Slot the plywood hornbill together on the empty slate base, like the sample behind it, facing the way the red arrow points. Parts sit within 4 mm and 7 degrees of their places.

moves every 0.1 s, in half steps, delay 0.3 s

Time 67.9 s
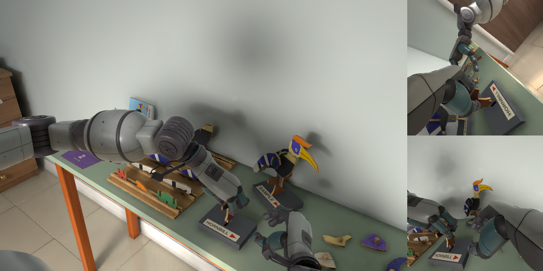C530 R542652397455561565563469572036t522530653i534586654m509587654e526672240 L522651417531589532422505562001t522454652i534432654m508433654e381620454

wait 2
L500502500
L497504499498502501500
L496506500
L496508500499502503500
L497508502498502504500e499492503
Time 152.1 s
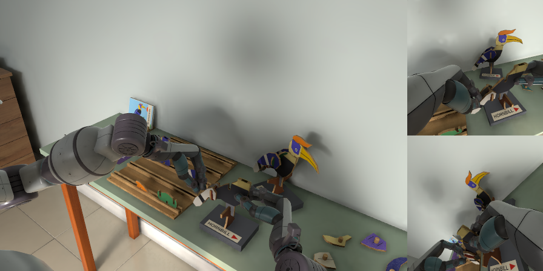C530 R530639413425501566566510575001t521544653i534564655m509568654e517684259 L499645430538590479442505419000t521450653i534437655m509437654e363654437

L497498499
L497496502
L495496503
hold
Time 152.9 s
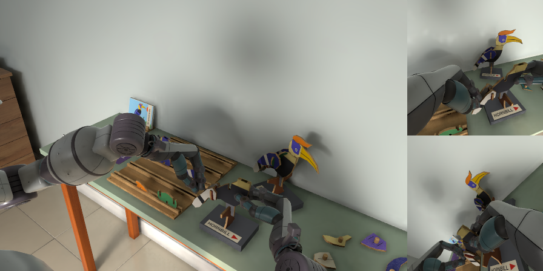C530 R530639413425501566566510575001t521544653i534564655m509567654e517684259 L498645430538590479442505419000t521450653i534437655m509437654e362654437

hold
hold
hold
hold
hold
hold
hold
hold
hold
hold
hold
Rt501515495m499494497
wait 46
Rt502516495
hold
hold
hold
hold
hold
hold
hold
hold
hold
hold
hold
hold
hold
hold
hold
hold
hold
hold
hold
hold
hold
hold
hold
hold
hold
hold
hold
hold
hold
hold
hold
R500502500498502501500 L498496501i500501499
R500502500498502504500 L495490503t500502500i500496500m500496500e495490508
R500502500498500504500 L492478505t500509500i500491500m500489500e496482512
R501500502498500504500 L489466509t500513500i501487501m500486500
R501500502498500504500 L486458511501500502500t500511500i500488500m500488500
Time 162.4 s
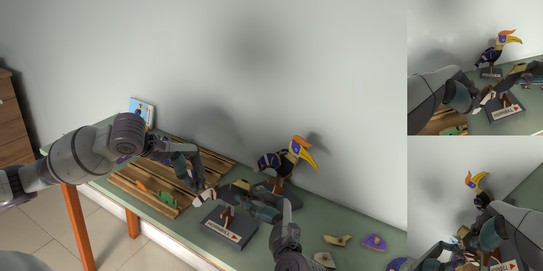C530 R530639413425501566566511574001t522544653i534564655m509567654e517684259 L498644430538590479442505419000t521450653i534436654m509437654e362654437

R500500500498500504500 L480458510503500505500
L478472510508500512500
L478490510512500519500
L477510508516500525500
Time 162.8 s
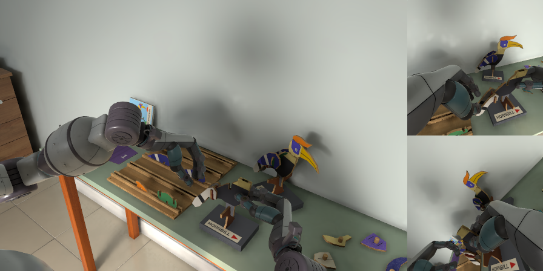C530 R530639413425500566566514574001t521544653i534564655m509567654e517684259 L495637432537591479442505419019t521462653i534423655m509422654e362650440

L475524506519500530500
L475530506523500533500
L475532506523500533500
L475532506520500532500e518472517
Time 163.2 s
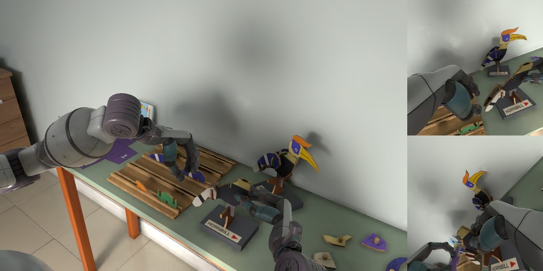C530 R530639413425500566566515574001t521544653i534564655m509568654e517684259 L490636434524596489442505419022t521463653i534421654m509421654e363644444

L477532505520500532500
L477530505521500529500
L482526505518500524500
L488518503512500519500
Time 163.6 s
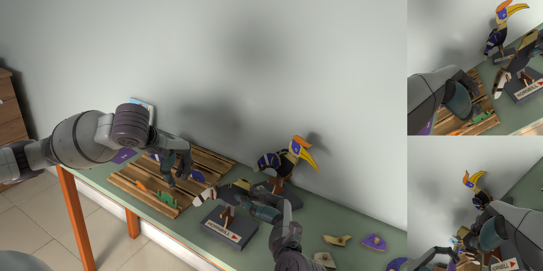C530 R530639413425500566566514574001t521544653i534564655m509568654e517684259 L483644437501600505441504420022t521463653i534421654m509421654e367638447

L491514501508500512500
hold
L498502501
hold
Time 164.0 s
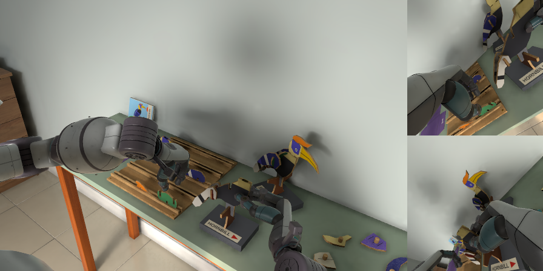C530 R530639413425500566566514574001t521544653i534564655m509568654e517684259 L479648438485598516440504420022t521463653i534421654m509421654e371635449

hold
hold
L500504500
L498510501501502502500
L495518503
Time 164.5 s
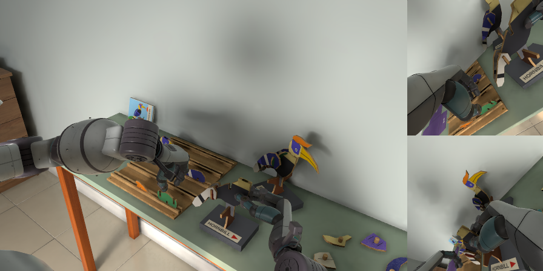C530 R530639413425500566566514574001t521544653i534564655m509568654e517684259 L479649438484597517440504420022t521463653i534421654m509421654e371635449

L495526503
L495532503
L495534503
L495530503e483506496
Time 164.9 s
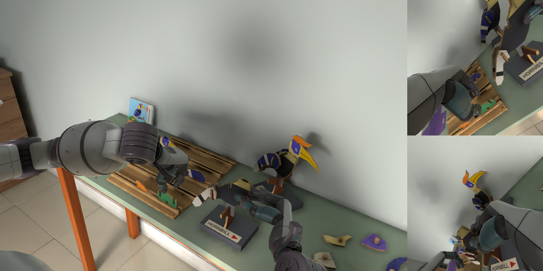C530 R530639413425500566566515574001t521544653i534564655m509568654e517684259 L478652439483597518439504421022t521463653i534421654m509421654e370636449

L497526502e487502499
L498516501
L498508501
hold
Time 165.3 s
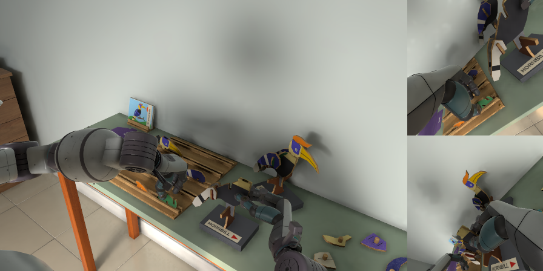C530 R530639413425500566566515574001t521544653i534564655m509568654e517684259 L477658439483597518439504421022t521463653i534421654m509421654e366638447

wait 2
Lt500497500i500503500m500503500
Lt500496500i500504500m500504500
Lt500496500i500504500m500504500
Lt500496500i500504500m500504500
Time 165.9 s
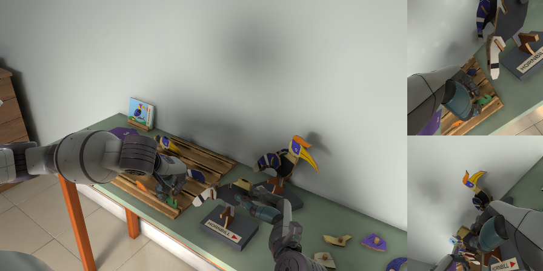C530 R530639413425500566566514574001t521544653i534564655m509568654e517684259 L477660439483597517439504421022t521463653i534421654m509421654e365638447

Lt500497500i500504500m500504500
Lt500497500i500505500m500504500
Lt500497500i500505500m500504500
Lt500497500i500505500m500504500
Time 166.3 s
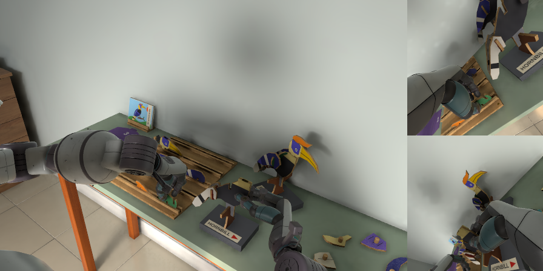C530 R530639413425500566566514574001t521544653i534564655m509568654e517684259 L477660439483597517439504421013t521458653i534425654m509425654e365638447

Lt500496500i500505500m500504500
Lt500501500i500500499m500505500
Lt500497499i499502499m500501499
Lt501489497i499505498m500503498
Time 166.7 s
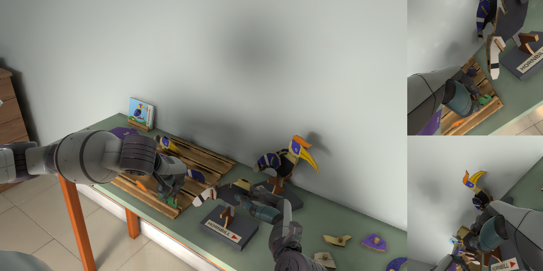C530 R530639413425500566566514574001t521544653i534564655m509568654e517684259 L477660439483597517439504421004t522455653i534431655m509430654e365638447

Lt502482495i498508498m499505497
Lt502482494i498508497m499507497
Li498510497
L500498500m500508496
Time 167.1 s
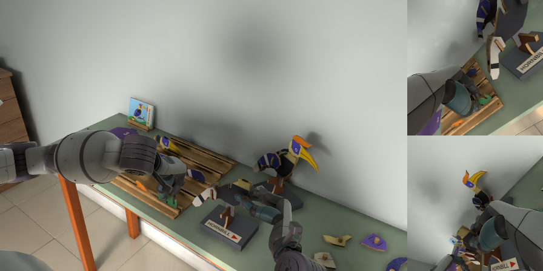C530 R530639413425500566566514574001t521544653i534564655m509568654e517684259 L477660439483597517439504421003t522455653i534432654m509432654e365638447

L500490500
L500482500500498500500
L499472498
L501462497
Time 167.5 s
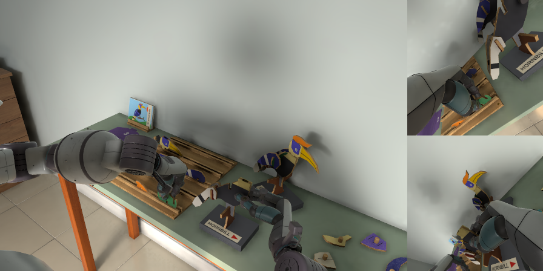C530 R530639413425500566566514574001t521544653i534564655m509568654e517684259 L477660439483597517439504421001t522453653i534433655m509432654e365638447

L500458500
L501458502
L500466500
L500476500
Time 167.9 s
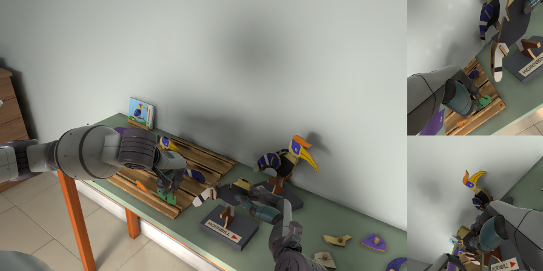C530 R530639413425500566566514574001t521544653i534564655m509568654e517684259 L477654439483597517440504420001t522454653i534433655m510432654e367637448

L500488500
hold
hold
hold
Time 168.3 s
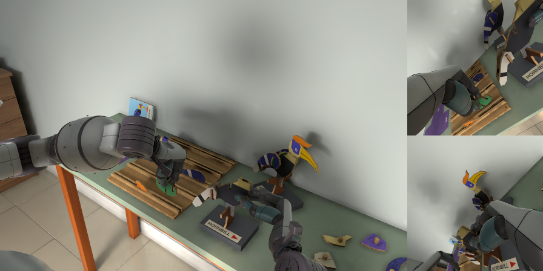C530 R530639413425500566566514574001t521544653i534564655m509568654e517684259 L477647439483597517440504420001t522454653i534433655m510432654e370634449

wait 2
L503494498502504499500
L510486496501510497500e499486506
L517476494499518498500
L522468490497526499500
L529458486499532498500
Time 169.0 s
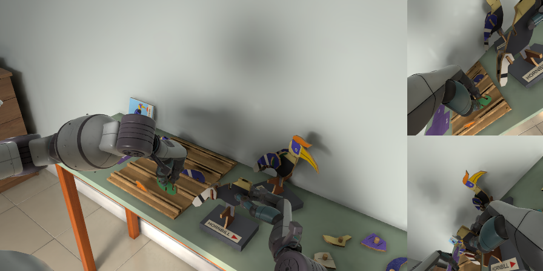C530 R530639413425500566566515574001t521544653i534564655m509568654e517684259 L477646439484597518438505421001t522454653i534433655m510432654e370634450

L534452486499536498500
L534452486499538498500
L535452487499538498500
L535452487497538499500
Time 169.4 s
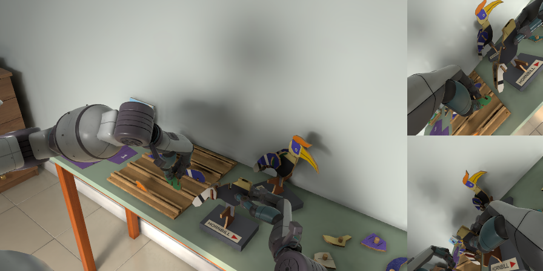C530 R530639413425500566566514574001t521544653i534564655m509568654e517684259 L483638437488597521424505435001t522454653i534433655m510432654e371630452

L535452487497538499500e514472510
L534454486498536497500e513472509
L534460486498536497500
L532470487499538498500
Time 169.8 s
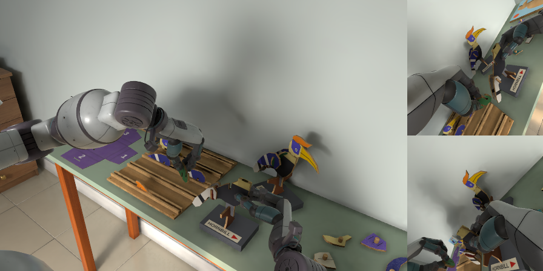C530 R530639413425500566566515574001t521544653i534564655m509568654e517684259 L491628434494597522409504459001t522454653i534433655m510432654e374625453

L531476485499538498500
L531482485498538497500
L531486485496538498500
L529488486497536499500
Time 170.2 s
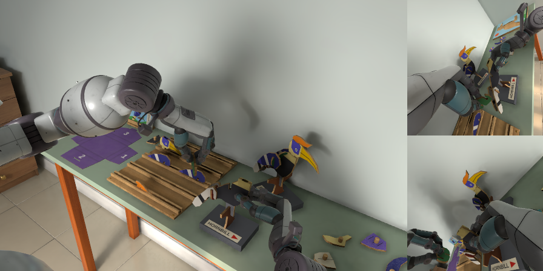C530 R530639413425500566566515574001t521544653i534564655m509568654e517684259 L498620431501597523401504486001t522454653i534433655m510432654e377620455

L531488485499536498500
L531488485498538497500
L531488485499538498500
L529488486499536498500
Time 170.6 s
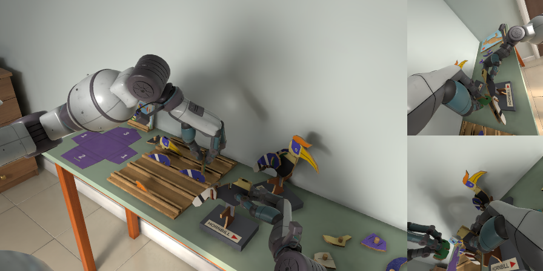C530 R530639413425500566566515574001t521544653i534564655m509568654e517684259 L505617427508598520401505513001t522454653i534433655m510432654e381619455

L531488485499536498500
L531490482499534498500
L531496482499530498500
L531506482497522499500
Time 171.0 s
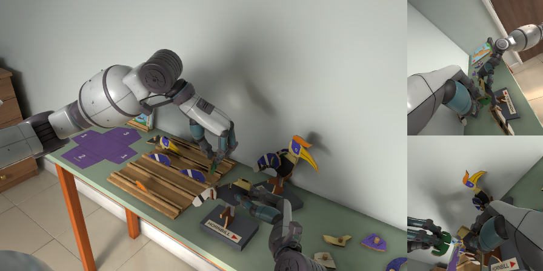C530 R530639413425500566566515574001t521544653i534564655m509568654e517684259 L512614424514598516409507540001t522454653i534433655m510432654e387619454

L531514482498514501500
L525520484500506500500
L517520486
L509516492
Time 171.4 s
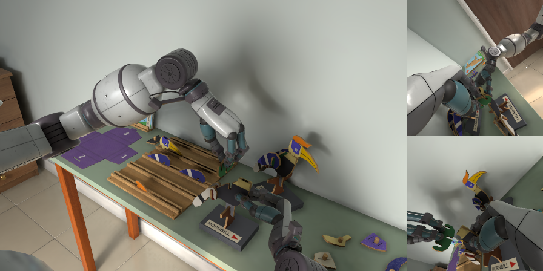C530 R530639413425500566566515574001t521544653i534564655m509568654e517684259 L518614420518598512418508557001t522454653i534433655m510432654e394619453

L502510496
Rt503516495 L500506500
hold
hold
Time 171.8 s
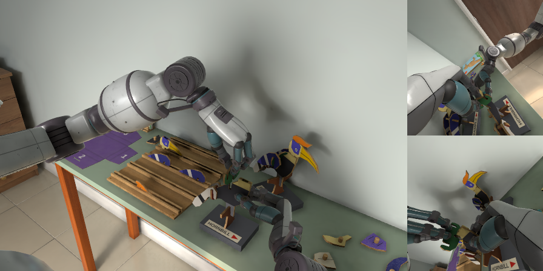C530 R530639413425500566566515574001t521544653i534564655m509568654e517684259 L522618417518598512419508559001t522454653i534433655m510432654e398621451

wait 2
L500502500t504475490i497513494m498511495
L498504501t504473489i497514494m498512494
L499508503499500503500t504472489
L498510504
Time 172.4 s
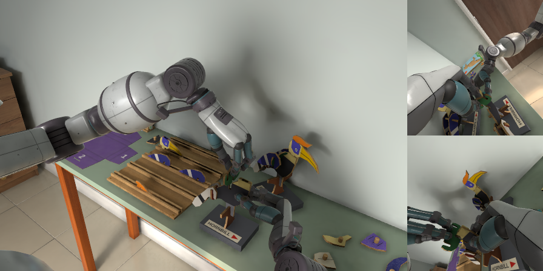C530 R530639413425500566566514574001t521544653i534564655m509568654e517684259 L522618417518598512419508559001t522454653i534433655m509432654e398621451

L499512503
L498514501
L500514500
L500512500
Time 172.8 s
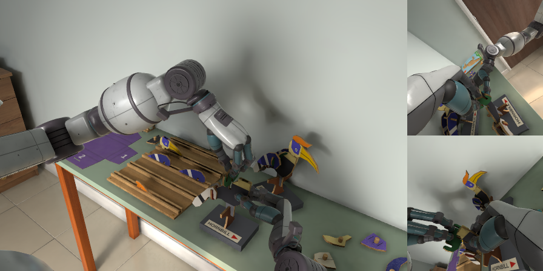C530 R530639413425500566566515574001t521544653i534564655m509568654e517684259 L521620418517598512419507558000t522453653i534433655m508432654e397622451

L500510500
L500508500
L500506500
hold
